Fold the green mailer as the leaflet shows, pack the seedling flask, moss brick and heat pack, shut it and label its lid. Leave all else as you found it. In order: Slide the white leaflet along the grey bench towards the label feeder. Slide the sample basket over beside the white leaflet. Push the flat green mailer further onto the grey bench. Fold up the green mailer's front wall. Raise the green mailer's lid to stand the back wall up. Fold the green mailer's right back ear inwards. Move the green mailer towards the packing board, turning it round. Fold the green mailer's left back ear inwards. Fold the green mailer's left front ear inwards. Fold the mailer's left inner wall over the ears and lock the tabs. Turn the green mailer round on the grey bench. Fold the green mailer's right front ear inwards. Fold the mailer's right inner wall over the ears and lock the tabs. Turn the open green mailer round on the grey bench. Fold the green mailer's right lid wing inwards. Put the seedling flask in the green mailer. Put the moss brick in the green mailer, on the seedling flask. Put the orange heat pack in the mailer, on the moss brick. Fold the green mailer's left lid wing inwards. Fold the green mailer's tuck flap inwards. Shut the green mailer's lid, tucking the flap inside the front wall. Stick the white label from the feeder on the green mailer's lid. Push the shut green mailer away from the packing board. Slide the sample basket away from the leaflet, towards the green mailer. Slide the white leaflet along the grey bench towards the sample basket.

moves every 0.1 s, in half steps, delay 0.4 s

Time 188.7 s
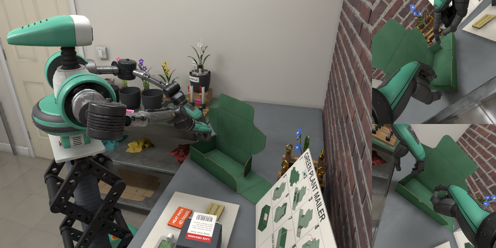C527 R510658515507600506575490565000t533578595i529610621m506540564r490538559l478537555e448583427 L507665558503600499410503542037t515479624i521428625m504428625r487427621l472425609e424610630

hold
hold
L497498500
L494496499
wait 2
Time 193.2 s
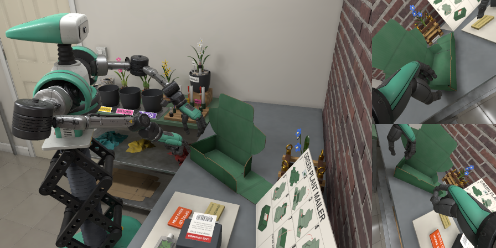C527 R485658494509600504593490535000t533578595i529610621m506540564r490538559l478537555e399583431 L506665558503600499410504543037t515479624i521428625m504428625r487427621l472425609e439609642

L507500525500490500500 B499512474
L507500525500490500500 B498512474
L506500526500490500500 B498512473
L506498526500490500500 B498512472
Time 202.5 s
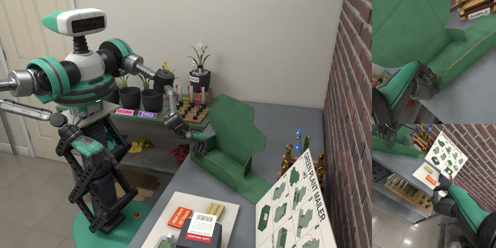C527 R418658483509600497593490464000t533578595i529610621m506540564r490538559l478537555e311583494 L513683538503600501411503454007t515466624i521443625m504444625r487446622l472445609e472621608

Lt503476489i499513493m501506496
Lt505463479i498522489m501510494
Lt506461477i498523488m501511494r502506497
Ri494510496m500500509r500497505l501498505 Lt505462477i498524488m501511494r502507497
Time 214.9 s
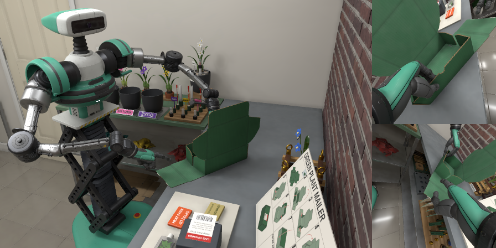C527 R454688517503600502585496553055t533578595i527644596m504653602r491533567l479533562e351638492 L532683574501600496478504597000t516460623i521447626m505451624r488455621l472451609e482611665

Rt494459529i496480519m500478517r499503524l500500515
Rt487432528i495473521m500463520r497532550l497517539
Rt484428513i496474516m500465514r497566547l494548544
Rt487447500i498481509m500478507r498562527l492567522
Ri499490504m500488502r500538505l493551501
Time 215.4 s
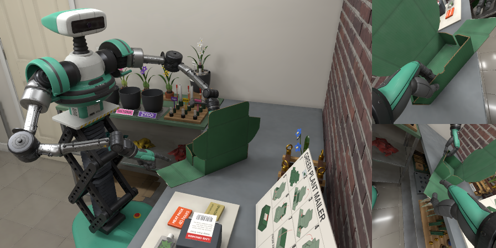C527 R454688517503600502585496553058t533571604i526638603m504649607r491532571l479533564e351638492 L532683574501600496478504597000t516460623i521447626m505451624r488455621l472451609e482611665

Rr500517498l500522494
Rr500510498l500509496
Rt500499500r500506499
R500502497503498495500t500509501i500490501m500494500r500496499l500500501 L500510503
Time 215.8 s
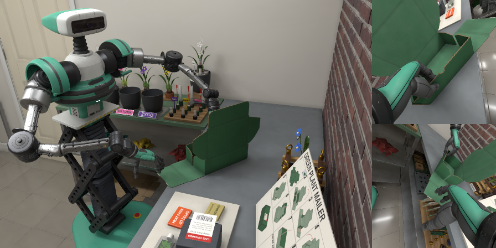C527 R454688517503600502585496553096t516493625i521608623m504610625r487594624l472588609e351638492 L532683574501600496478504597000t516460623i521447626m505451624r488455621l472451609e482611665

R499504496512496483500t500512501i500485501m500489500r500488500l500493504 L498510504499500498500
R498510494518494472500t500514501i500485501m500487500r500488500l500493504
R496514493520492468500i500494500m500487500r500488500l500494503 L498510504499502498500
R494526489522494469500i500496500m500494500r500495500l501492503 L498510507499502498500
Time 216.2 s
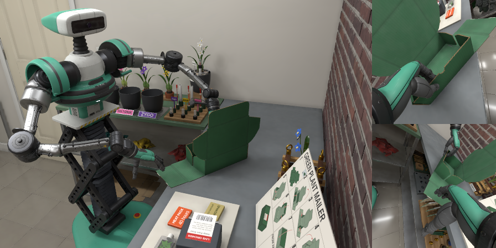C527 R454688517503600502585496553096t515488623i521605624m504606625r488607622l472604603e351638492 L532683574501600496478504597000t516460623i521447626m505451624r488455621l472451609e482611665

R487544487522496469500m500495500r500495500l501496502 L498510507496502498500
R486566489522498469500t500502498l500496501
R489582493520500468500t500504500i500494500m500496500
R505584503520500471500t500501500i500499500m500499500
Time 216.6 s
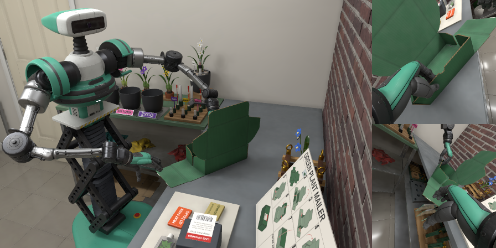C527 R454690516521597515579474555071t515504627i521589625m504590625r488591622l472595607e345640493 L532683574502600494478506597000t516460623i521446626m505451625r488455621l472451609e482612666

R525572515517500476500t500501500i500501500
R541538525512500480500
R544494529507500486500
R541454521505500491500e516500500
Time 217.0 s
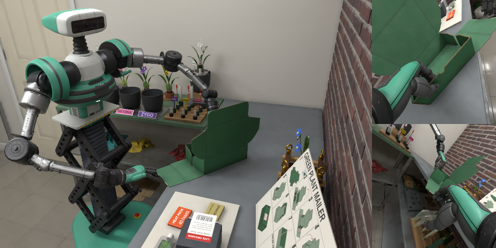C527 R453702515541586530570449550064t515506625i521585625m504586625r488588622l473587610e340649502 L532683575503600492478508597000t516460623i521446626m505450625r487455621l472451609e481612667

R535426515505500493500m499502500e506488485
R534416513505500493500e505486483
R540418514505500493500m499502501e511490486
R549424519505500491500e525496490
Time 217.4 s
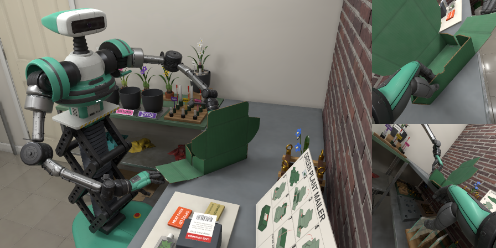C527 R461707519552577537563436544065t515507625i521587625m504586625r488588622l473586610e348659512 L532683575503600492478508597000t516460623i521446626m505450625r487455621l472451609e481612668

R560436523507500489500
R570446528510500487500m500501500
R577462530513500484500
R578474532513500481500
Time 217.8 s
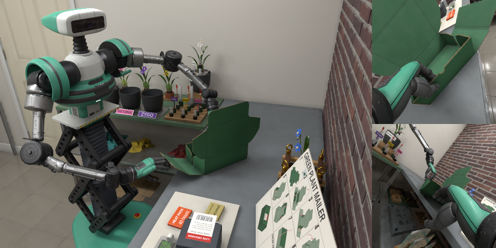C527 R468691523556573540559431542065t515507625i521587625m504587626r488588622l473586610e349657509 L532683575503600492478508597000t516460623i521447626m505451625r487455621l472451609e481612668

R576484533513500481500
R571490533510500487500m500501499
R567492528505502493500
R561494525498502501500
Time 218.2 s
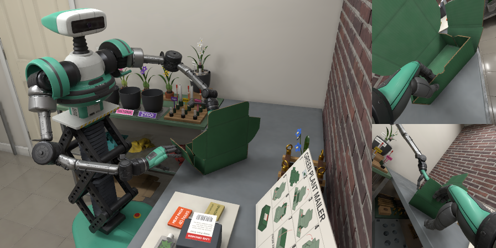C527 R482680529563563545552423537065t515507624i521587625m504587626r488588622l473586610e359658512 L532683575503600492478508597000t516460623i521447626m505451625r487455621l472451609e481612668

R558496520494504508500e547478498
R555496514489504514500
R554498513487506519500m500503501
R544500510488504517500
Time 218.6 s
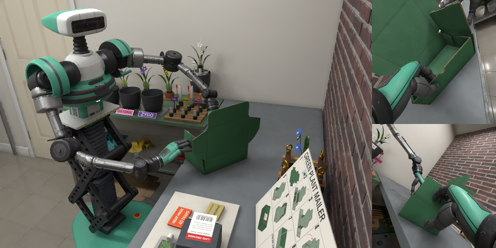C527 R495678534568555549545417532065t515507624i521587625m504587625r488588622l473586610e374660520 L532683575503600492478508597000t516460623i521447626m505451625r487455621l472451609e481612668

R526502507493504511500m500503502
hold
hold
hold
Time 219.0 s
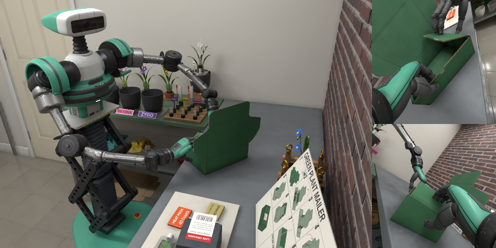C527 R507677538563565542554424536065t515507624i521587625m504587624r488588622l473586610e383655519 L532683575503600492478508597000t516460623i521446626m505451625r487455621l472451609e481612667

Rm500499500
R503502500498500504500t500503500i500496500m500497500r500497500l500501499
R507508502493498511500t500505500i500494500m500495499r500495500l500500499
R512512505488498517500r500495500l499500499
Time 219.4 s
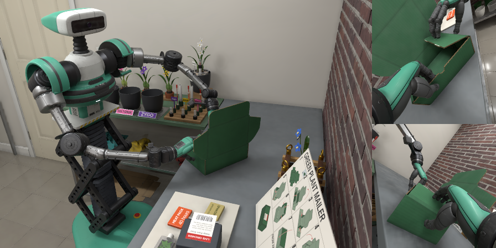C527 R509677538562567540556426537067t515507624i521587625m504589626r488588622l473586610e386653518 L532683575503600492478508597000t516460623i521446626m505451625r487455621l472451609e481612668

R514516507486500521500t500504500i500495500m500495500r500495500l499502499
R514514507485500523500t500499500i500495500m500495500r500495500l499503498
R509516505483500524500i500500501m500499500r500495500
R508518504485500525500t500508500i500497500m500499500r500498500l499498498
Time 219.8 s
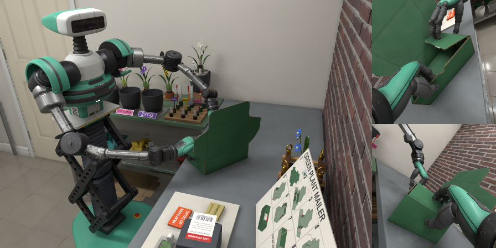C527 R509678538559571539559430539061t515510625i521584625m504588625r488584622l474583611e386652517 L532683575503600492478508597000t516460623i521446626m505451625r487455621l472451609e481612668

R505520503485500525500t500510500m500499500r500499500l499497498
R505520503483500527500i500496500r500499500
R505526503480498529500i500496500m500498500r500498500l500499499
R504532502480500529500t500505500i500495500m500497500r500497500l500498500
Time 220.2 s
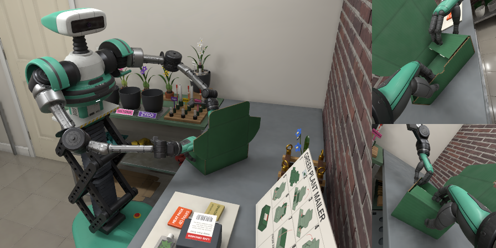C527 R510682539546583530569445546058t515510624i521581626m504583625r488578622l473582611e390646513 L532683575503600492478508597000t516460623i521446626m505451625r487455621l472451609e481612667

R500538500482500525500t500505499i500494499r500497500l500497500
R496536498486500521500t500505499m500497499r500497500l500497500
R492528496490500516500t500505499i500494499m500497499r500497500l500497500
R492516494t500505499i500496500m500497500r500497500l500497500
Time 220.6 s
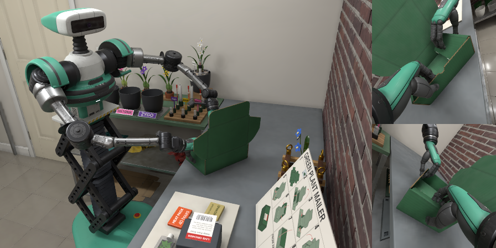C527 R510686539529594520578465552049t515516625i521578625m504582625r488577622l473579609e396639511 L532683575503600492478508597000t516460623i521446626m505451625r487455621l472451609e481612667

R492508494500500500500t500506499i500495500m500497500r500497500
R493500495505500493500t500506499i500495500m500497500l500498500e486506486
R493498495505500491500t501506500i500494500m500497500r500497500l500498500
R496498495505500493500t501507499i500493499m500496500r500497500l500497500 Lt496465480m499507496
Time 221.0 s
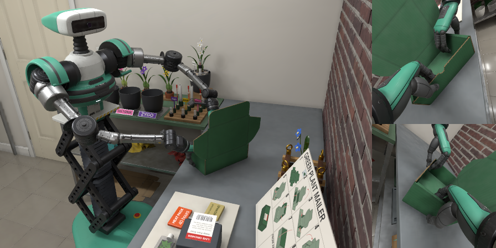C527 R509692538516598511582481554039t515522624i521574624m504578624r488573622l473575609e401635513 L532683575503600492478508597000t516460623i521446626m505451625r487455621l472451609e481612668

Rt501507499i500492499m500496500r500496500l500497500
Rt500508498i500491498m500495499r500496500l500496500
R500500500t500509497i499491498r500497499 L500500500500500500500m501505498r501501500
Rt500511497i499490498m500496499r500497499l500497500
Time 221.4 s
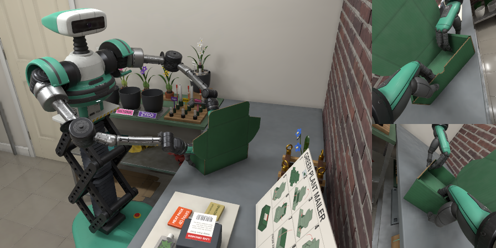C527 R508693538520597513581476554029t516529623i521571625m504574625r488571622l472572609e399636511 L532683575503600492478508597000t516460623i521446626m505451625r487455621l472451609e481612668

Rt500513497m500497500
Rt501514496i500490498
Rt501516496i500489498m500497500l500499500
Rt501517495i500487497m500496499l500498500
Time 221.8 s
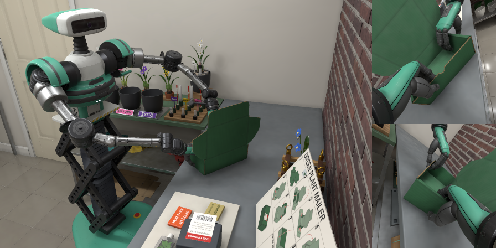C527 R507693538521597514581475553024t516530623i521569625m504570624r488568622l472568609e398637510 L532683575503600492478508597000t516460623i521446626m503451625r488455621l472451609e481612668

R502498499502500499500t501518494i499486497m500495499r500497499
R500498500502500496500t501520493i499485496m500494499l500498500
R499496498504500492500t501521493i499485496
R495494497505500491500t502523492i499484495m500494498
R495496497505500493500
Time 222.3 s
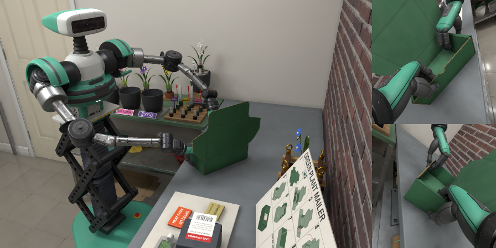C527 R507693537521597514581475553022t516531623i521568626m504568625r488567622l472566609e398637510 L532683575503600492477509597000t516460623i521446626m504451625r488455621l472451609e481612668

R497496497502500496500t502524491i499483495l501498500
Rt502526490i500482495m500493498
hold
Rt502526489i500481494m500492498r500497500l500497499
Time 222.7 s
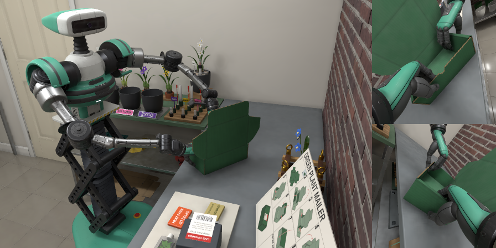C527 R507692537525596517579470553021t516531623i521567626m504567625r488567621l472566609e396638510 L532683575503600492478509597000t516460623i521446626m504450625r488454621l472451609e481612668

Rt502527488i499480493m501492497
Lt500465480m501507496r500501499
Rt502529487i498479493m501492497r500496499l500498500
hold
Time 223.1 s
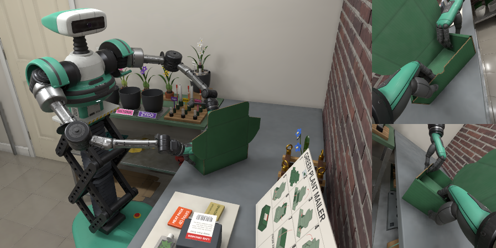C527 R507691537527595517579468553018t516533623i521567626m504567625r488566621l473565609e395638509 L532683575503600492477508597000t513460623i521446626m504450625r488454622l472451609e481612668

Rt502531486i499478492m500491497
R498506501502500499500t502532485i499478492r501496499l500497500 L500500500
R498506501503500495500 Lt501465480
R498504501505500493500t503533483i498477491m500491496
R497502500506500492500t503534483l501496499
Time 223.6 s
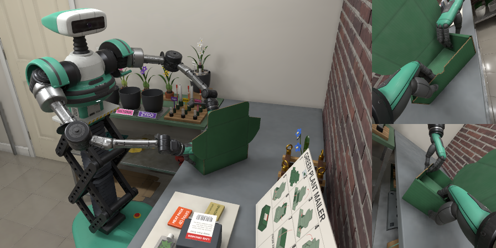C527 R507691537527595517579468553018t516533623i521566626m504566625r487565621l472565609e395638509 L532683575503600492477508597000t513460623i522446626m504450625r488454621l472451609e481612668

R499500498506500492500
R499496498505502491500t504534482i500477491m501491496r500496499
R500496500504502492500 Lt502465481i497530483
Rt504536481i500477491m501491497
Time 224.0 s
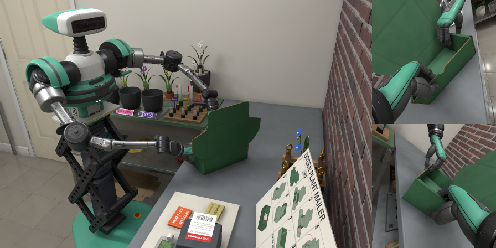C527 R507691537529594518578466553016t516534623i521565626m504565625r488565621l472564610e394640509 L532683575503600492477509597000t513460623i522446626m504450625r488454621l472451609e481612668

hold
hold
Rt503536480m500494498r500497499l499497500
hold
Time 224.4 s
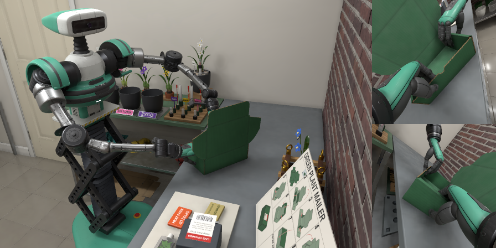C527 R507690537534592522576460551011t516536622i521562625m504562623r488562621l472564609e391642509 L532683575503600492477508597000t513460623i521446626m504450625r488454621l472451609e481612668

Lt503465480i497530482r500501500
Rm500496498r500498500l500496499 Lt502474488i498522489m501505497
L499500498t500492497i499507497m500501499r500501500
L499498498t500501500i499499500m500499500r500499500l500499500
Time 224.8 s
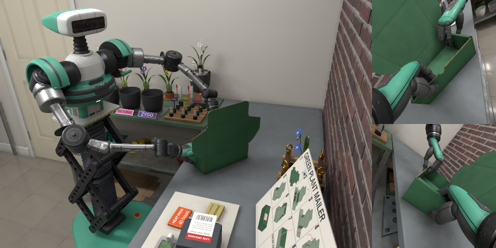C527 R507690536534592521576460551008t517536623i525559624m505559623r488561620l473562609e391642509 L532683575503600492477508597000t513460623i521446626m504450625r488454621l472451609e481612668

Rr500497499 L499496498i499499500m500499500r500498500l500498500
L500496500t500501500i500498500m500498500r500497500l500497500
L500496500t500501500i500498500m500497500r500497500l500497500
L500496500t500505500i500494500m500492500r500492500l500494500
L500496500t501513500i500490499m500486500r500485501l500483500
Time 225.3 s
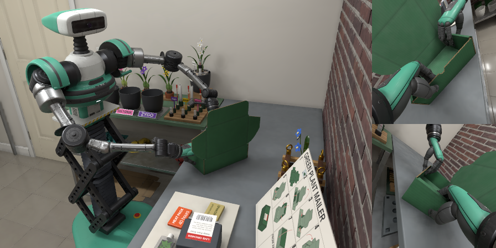C527 R507690537534592521576460551007t517536623i525558624m505559623r488559620l473561609e392642509 L532682575503600492478508597000t513462624i521445626m504449625r488453622l472450609e481612668

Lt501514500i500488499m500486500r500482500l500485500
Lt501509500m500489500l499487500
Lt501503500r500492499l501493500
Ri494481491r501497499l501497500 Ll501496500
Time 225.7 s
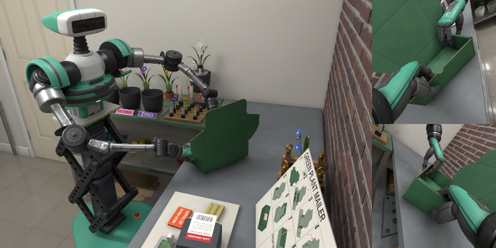C527 R507690537534591522576459551006t517537622i525558624m505559623r487559620l473561609e391642509 L532682575503600492478508597009t513466624i520441626m504443625r488447622l472445609e481611668

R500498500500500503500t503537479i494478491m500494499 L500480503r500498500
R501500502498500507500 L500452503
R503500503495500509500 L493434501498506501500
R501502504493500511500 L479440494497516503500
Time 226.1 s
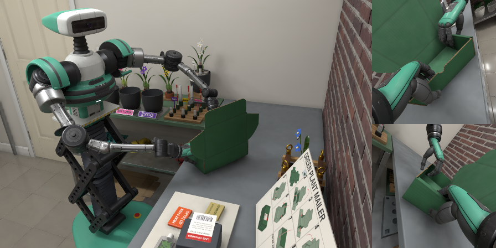C527 R507690537534591522576459551006t517538622i525558624m505559623r487558620l473561609e391642509 L532682575503600492478508597032t515477624i521430625m504430625r488431621l472428609e481611668

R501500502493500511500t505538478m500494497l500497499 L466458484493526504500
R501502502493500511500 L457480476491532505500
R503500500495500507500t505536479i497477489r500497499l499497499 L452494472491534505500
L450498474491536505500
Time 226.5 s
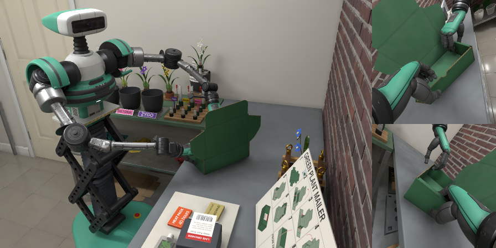C527 R507691537530593520578464552005t516538622i523558625m505558624r488558620l474559609e393641509 L531673575502600491481509598032t515477624i521430625m504430625r488430621l473428609e481609670

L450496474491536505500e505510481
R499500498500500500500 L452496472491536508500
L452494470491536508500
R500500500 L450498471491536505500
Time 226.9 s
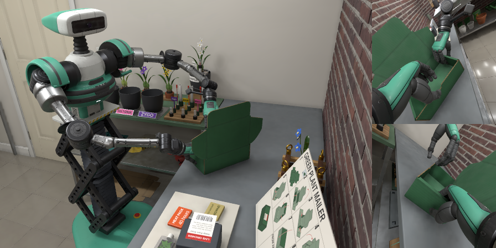C527 R507691537523596516580472553003t515540622i521558625m505558624r488558620l473558609e396638509 L522668570498599486502514599032t515477624i521430625m504430625r488430621l473428609e481610670

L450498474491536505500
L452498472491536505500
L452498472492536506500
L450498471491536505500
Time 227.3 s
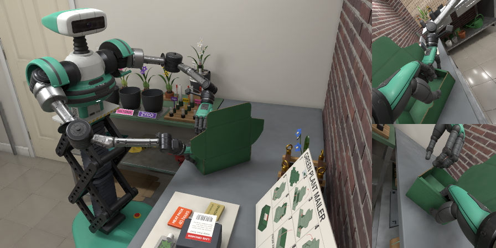C527 R507691537523596516580472553003t515540622i519559625m504558624r488557620l473557608e396637509 L512668564489598481527521594032t515477624i521430625m504430625r488430621l473428609e482613665

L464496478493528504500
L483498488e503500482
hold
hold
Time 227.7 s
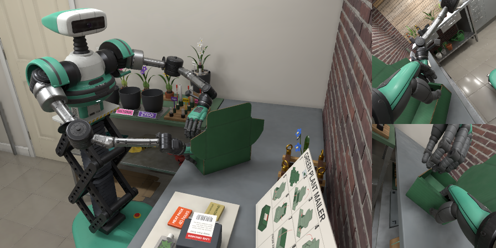C527 R507691537523596516580472553003t515540622i519559625m504558624r488557620l472557608e396637509 L502667558481596479549528583032t515477624i521430625m504430625r488430621l473428609e483616658

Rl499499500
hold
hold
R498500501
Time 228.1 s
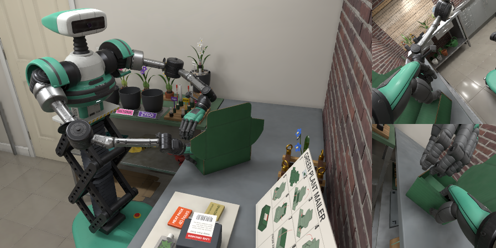C527 R507691537523596516580472553003t515540622i519559625m504558624r488557620l472557608e396637509 L498667556478595478556531577032t515477624i521430625m504430625r488430621l473428609e483617654

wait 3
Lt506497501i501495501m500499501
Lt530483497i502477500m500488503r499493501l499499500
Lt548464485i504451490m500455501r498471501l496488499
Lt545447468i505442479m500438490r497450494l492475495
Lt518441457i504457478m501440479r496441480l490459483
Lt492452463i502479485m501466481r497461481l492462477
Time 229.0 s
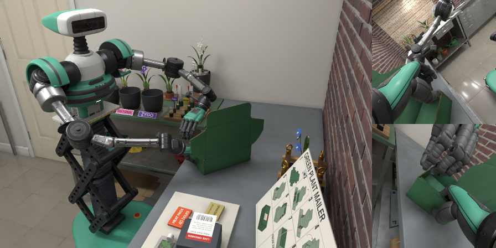C527 R507691537523596516580472553003t515540622i519559625m504558624r488557620l472557609e396637509 L498667556478595478556531577032t516476624i521429625m504429625r488430621l473428609e483617654

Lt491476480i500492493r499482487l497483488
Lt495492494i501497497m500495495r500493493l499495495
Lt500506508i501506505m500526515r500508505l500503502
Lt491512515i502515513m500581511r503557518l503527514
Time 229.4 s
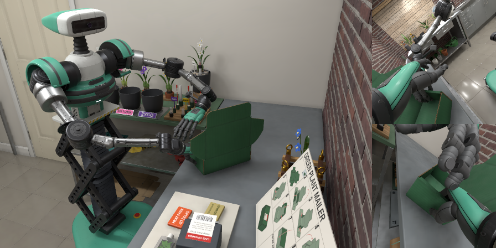C527 R507691537523596516580472553003t515540622i519559625m504558624r488557620l472557609e396637509 L498667556478595478555531577041t571424595i526368608m504367619r484379616l465401604e483617654

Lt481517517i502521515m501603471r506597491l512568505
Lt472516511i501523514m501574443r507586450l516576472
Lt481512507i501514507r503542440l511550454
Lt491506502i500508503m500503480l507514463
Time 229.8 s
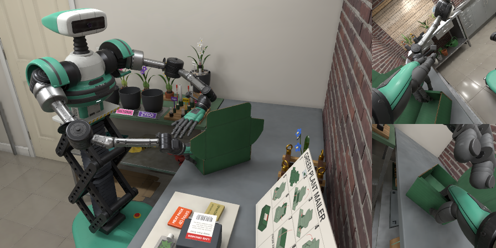C527 R507691537523596516580472553003t515540622i519559625m504558624r488557620l472557609e396637509 L498667556478595478555531577026t562401578i527362603m505358612r483361604l461382591e483617654

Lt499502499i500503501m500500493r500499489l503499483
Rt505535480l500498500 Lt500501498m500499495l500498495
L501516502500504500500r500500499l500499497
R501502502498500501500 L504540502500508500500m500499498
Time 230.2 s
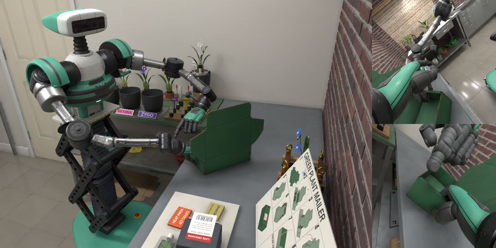C527 R507691537523596516580472553003t515540622i519559625m504558624r488557620l472557609e396637509 L498667556478595478556531577000t535419595i529387620m506461573r490464570l476464572e483617654

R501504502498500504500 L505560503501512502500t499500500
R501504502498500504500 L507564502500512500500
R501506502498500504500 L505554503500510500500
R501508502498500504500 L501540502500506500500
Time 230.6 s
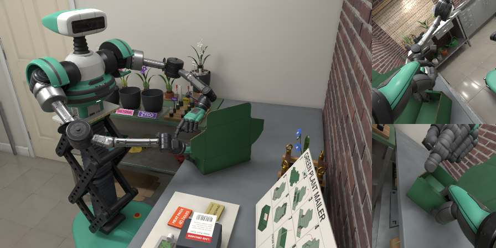C527 R507691537523596516580472553003t515540622i519559625m504558624r488557620l471556609e396637509 L498668556478595478556531577000t533422594i529390621m505460565r490463559l478462556e483618653

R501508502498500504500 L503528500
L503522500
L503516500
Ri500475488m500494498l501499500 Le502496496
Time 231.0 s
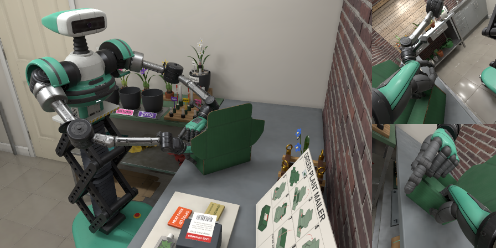C527 R507691537520597515581475553003t515540622i519559625m504558624r488557620l471556609e397636510 L499680557476595480562531572000t532422594i529390621m505460564r490462559l478463555e482623647

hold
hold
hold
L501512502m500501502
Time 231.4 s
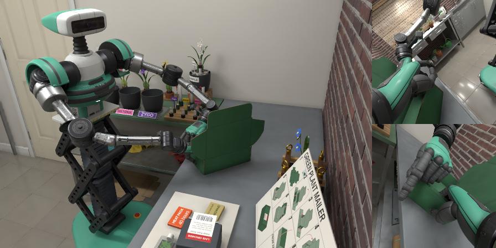C527 R507691537519597514581477554003t515540622i519559625m504558624r488557620l471556609e398636510 L499684557476595480562531572000t532422594i529390621m505459563r490462559l478463555e481625645

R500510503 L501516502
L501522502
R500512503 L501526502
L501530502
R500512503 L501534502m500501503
